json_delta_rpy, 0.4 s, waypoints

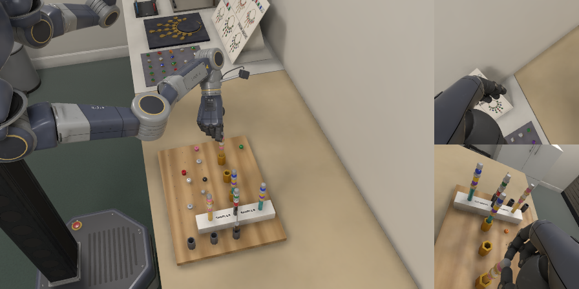R 570 -61 148, 15 -9 -99, -37 -93 3, 2, tips 15 34 106, 19 57 108, 6 45 63, -10 43 56, -22 42 51. L 505 339 417, 0 0 -100, -100 0 0, 96, tips 15 12 123, 21 -106 124, 4 -106 125, -13 -107 122, -28 -104 102. Base. Camera 390 -814 974, 15 65 -74, 97 -23 -1

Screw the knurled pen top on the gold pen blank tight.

{"right": {"position": {"x": 0.4, "y": -0.4, "z": -0.5}, "rotation": {"roll": 0.0, "pitch": 0.0, "yaw": 0.1}, "grip": 0.03, "thumb": {"thumb_x": -0.3, "thumb_y": -1.5, "thumb_z": 0.0}, "index": {"index_x": -0.2, "index_y": 1.5, "index_z": 0.0}, "middle": {"middle_x": 0.0, "middle_y": -0.5, "middle_z": 0.9}, "ring": {"ring_x": -0.2, "ring_y": -0.6, "ring_z": -0.3}, "little": {"little_x": 0.3, "little_y": -1.1, "little_z": 0.1}}, "left": {"position": {"x": 0.6, "y": -0.1, "z": -0.1}}, "base": {"forward": -0.2, "left": -0.3, "turn_left": 0.0}}
